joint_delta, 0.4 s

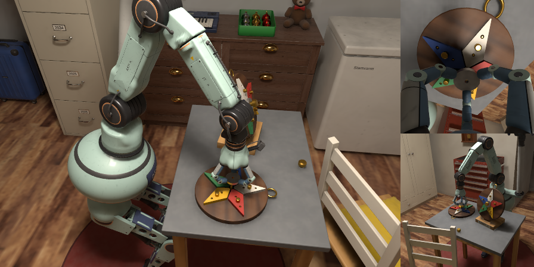R joints 26 9 121 8 39 63, 344 -171 70, 3 -1 -100, -8 -100 1, 41, tips 0 -29 133, 25 13 132, -25 13 132. Torso joints 162. Base. Camera 289 -855 828, -6 77 -64, 100 7 0

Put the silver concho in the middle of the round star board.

R498515502497497495485t500503499i494497497m506497497
